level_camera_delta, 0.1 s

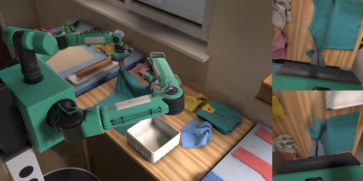R 87 937 1209, -10 99 11, -73 0 -68, 4. L -89 933 1399, 10 99 -11, -73 0 -68, 2. Base. Camera 1114, 0 62 78, 100 0 0

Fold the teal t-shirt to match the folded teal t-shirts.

R500500500500500500502 L500500500500500500498 B500500500
